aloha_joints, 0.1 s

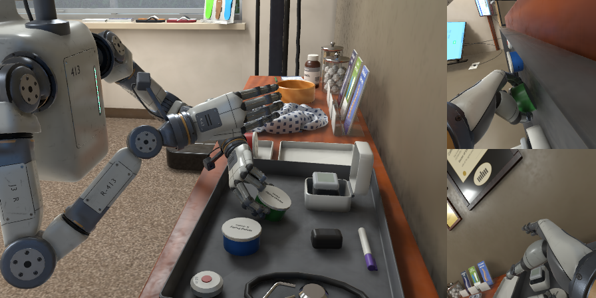R joints 7 20 -27 137 1 -32 89, 426 16 277, 42 90 -7, 84 -36 40, 96, tips 15 -12 123, 21 106 124, 4 106 125, -13 107 122, -28 104 102. L joints 22 43 -42 110 68 -35 -91, 469 49 38, 80 -21 -56, 26 97 0, 66, tips 14 -7 124, 24 -88 125, 7 -88 125, -10 -43 56, -22 -42 51. Torso joints 503. Camera 516 -793 505, -16 91 -38, 99 17 -1
[0.384, 0.750, -0.730, 1.918, 1.180, -0.607, -1.596, 0.68, 0.014, -0.007, 0.124, 0.024, -0.088, 0.125, 0.007, -0.088, 0.125, -0.010, -0.043, 0.056, -0.022, -0.042, 0.051, 0.114, 0.345, -0.473, 2.389, 0.012, -0.561, 1.546, 1.00, 0.015, -0.012, 0.123, 0.021, 0.106, 0.124, 0.004, 0.106, 0.125, -0.013, 0.107, 0.122, -0.028, 0.104, 0.102, 0.503]

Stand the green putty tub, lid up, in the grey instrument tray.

[0.368, 0.755, -0.731, 1.926, 1.172, -0.598, -1.596, 0.53, 0.015, -0.032, 0.121, 0.023, -0.077, 0.125, 0.006, -0.074, 0.123, -0.010, -0.043, 0.056, -0.022, -0.042, 0.051, 0.114, 0.344, -0.473, 2.389, 0.012, -0.562, 1.546, 1.00, 0.015, -0.012, 0.123, 0.021, 0.106, 0.124, 0.004, 0.106, 0.125, -0.013, 0.107, 0.122, -0.028, 0.104, 0.102, 0.503]
